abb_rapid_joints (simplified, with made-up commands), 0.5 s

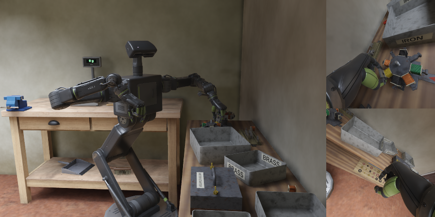R joints 91 95 -68 132 101 -72 10, 337 -311 215, -1 0 -100, 87 50 -1, 13, tips 15 27 124, 15 67 126, 7 43 74, -10 40 66, -21 39 60. L joints 83 90 -88 129 66 -54 39, 397 331 94, 0 -2 -100, -99 15 0, 14, tips 16 -27 124, 15 -67 125, 7 -45 63, -10 -43 56, -22 -42 51. Torso joints 372. Base. Camera 1338 -1224 562, -66 72 -21, 74 67 -2
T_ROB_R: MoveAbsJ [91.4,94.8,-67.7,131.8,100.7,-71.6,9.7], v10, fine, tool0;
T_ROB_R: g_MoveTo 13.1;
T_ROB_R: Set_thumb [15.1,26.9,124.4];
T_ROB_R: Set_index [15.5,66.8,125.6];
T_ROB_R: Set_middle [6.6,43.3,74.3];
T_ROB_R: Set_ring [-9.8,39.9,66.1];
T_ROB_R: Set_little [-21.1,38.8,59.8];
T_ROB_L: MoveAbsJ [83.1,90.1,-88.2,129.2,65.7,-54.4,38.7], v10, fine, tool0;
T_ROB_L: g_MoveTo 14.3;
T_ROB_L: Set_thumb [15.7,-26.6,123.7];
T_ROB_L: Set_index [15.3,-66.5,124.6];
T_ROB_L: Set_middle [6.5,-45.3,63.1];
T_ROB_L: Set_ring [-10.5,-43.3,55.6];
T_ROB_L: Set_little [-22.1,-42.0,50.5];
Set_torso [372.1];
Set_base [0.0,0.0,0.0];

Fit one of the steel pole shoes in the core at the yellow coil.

T_ROB_R: MoveAbsJ [91.4,94.9,-67.7,131.8,100.7,-71.6,9.7], v10, fine, tool0;
T_ROB_R: g_MoveTo 13.0;
T_ROB_R: Set_thumb [15.3,26.8,124.4];
T_ROB_R: Set_index [15.9,66.5,125.6];
T_ROB_R: Set_middle [6.6,43.3,74.0];
T_ROB_R: Set_ring [-9.9,39.9,66.1];
T_ROB_R: Set_little [-21.6,38.6,59.8];
T_ROB_L: MoveAbsJ [83.3,90.0,-87.7,129.5,66.4,-55.6,38.8], v10, fine, tool0;
T_ROB_L: g_MoveTo 0.2;
T_ROB_L: Set_thumb [15.8,-36.8,121.7];
T_ROB_L: Set_index [16.8,-56.7,122.7];
T_ROB_L: Set_middle [6.6,-44.5,62.8];
T_ROB_L: Set_ring [-10.3,-42.8,55.8];
T_ROB_L: Set_little [-21.7,-41.9,50.5];
